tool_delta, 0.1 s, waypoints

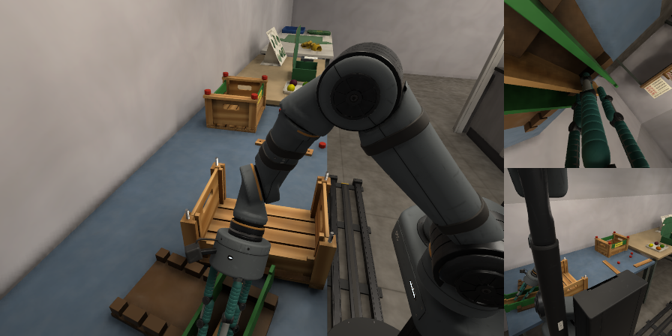R -50 526 211, -24 78 -58, 92 0 -39, 40. Base. Camera 1361, 2 56 83, 100 -3 0

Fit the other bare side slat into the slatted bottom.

R502499507501500500499 B500500500
